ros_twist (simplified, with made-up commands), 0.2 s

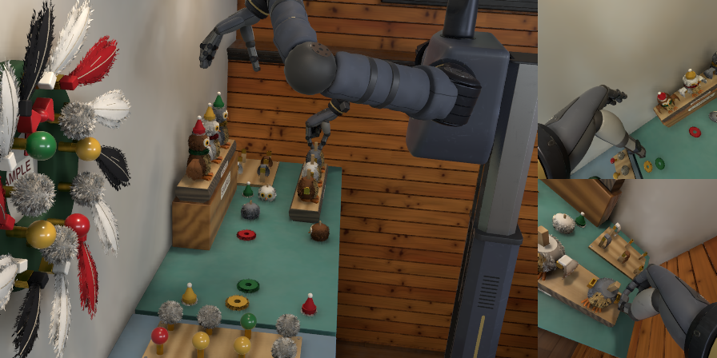R 407 -481 102, -2 -4 -100, 100 8 -2, 3, tips 16 34 124, 16 58 125, 7 45 63, -10 43 56, -22 41 51. L 554 134 482, 0 0 -100, -100 0 0, 96, tips 15 12 123, 21 -106 124, 4 -106 125, -13 -107 122, -28 -104 102. Base. Camera 198 1539 775, 17 -91 -37, -98 -20 5

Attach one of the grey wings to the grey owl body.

right_twist: {linear: {x: 0.004, y: 0.003, z: -0.024}, angular: {x: 0.00, y: 0.00, z: 0.00}}
right_gripper: {position: 0.000}
right_thumb: {thumb_x: 0.000, thumb_y: 0.000, thumb_z: 0.000}
right_index: {index_x: 0.000, index_y: 0.000, index_z: 0.000}
right_middle: {middle_x: 0.000, middle_y: 0.000, middle_z: 0.000}
right_ring: {ring_x: 0.000, ring_y: 0.000, ring_z: 0.000}
right_little: {little_x: 0.000, little_y: 0.000, little_z: 0.000}
left_twist: {linear: {x: 0.000, y: 0.000, z: 0.000}, angular: {x: 0.00, y: 0.00, z: 0.00}}
left_gripper: {position: 0.096}
left_thumb: {thumb_x: 0.000, thumb_y: 0.000, thumb_z: 0.000}
left_index: {index_x: 0.000, index_y: 0.000, index_z: 0.000}
left_middle: {middle_x: 0.000, middle_y: 0.000, middle_z: 0.000}
left_ring: {ring_x: 0.000, ring_y: 0.000, ring_z: 0.000}
left_little: {little_x: 0.000, little_y: 0.000, little_z: 0.000}
cmd_vel: {linear: {x: 0.000, y: 0.000}, angular: {z: 0.00}}
